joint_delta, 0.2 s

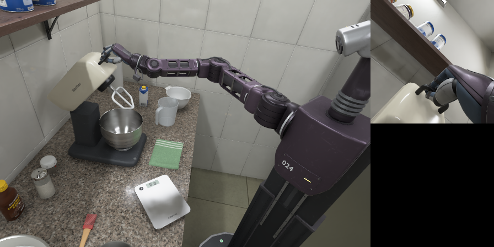R joints 93 107 -95 81 143 24 -56, 382 -746 1352, 63 -65 -43, 30 -30 91, 0, tips 12 32 103, 17 37 103, 3 36 101, -10 37 101, -23 44 92. Torso joints 850. Camera 685 84 1714, -55 -57 -61, -78 62 13

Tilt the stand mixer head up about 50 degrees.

R492506510512515507485500t507539475i497477483m501496498r501497499l502496498
